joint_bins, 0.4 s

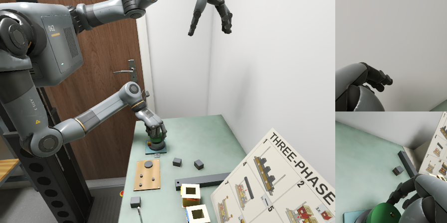R joints -1 11 -51 104 -30 -97 92, 423 -80 67, 1 1 -100, 73 -69 0, 36, tips 16 10 124, 27 80 125, 6 45 64, -14 42 56. L joints 95 21 -50 62 -127 92 -128, 631 -109 485, 0 -1 -100, -100 0 0, 96, tips 17 13 122, 29 -106 123, 6 -107 125, -18 -107 121. Torso joints 770. Camera 450 -728 550, 4 87 -49, 100 -8 -6

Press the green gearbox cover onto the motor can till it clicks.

128 128 128 122 128 133 131 56 127 128 128 128 128 128 128 128 128 128 128 128 128 128 128 128 128 128 128 255 128 128 128 128 128 128 128 128 128 128 128 128 128
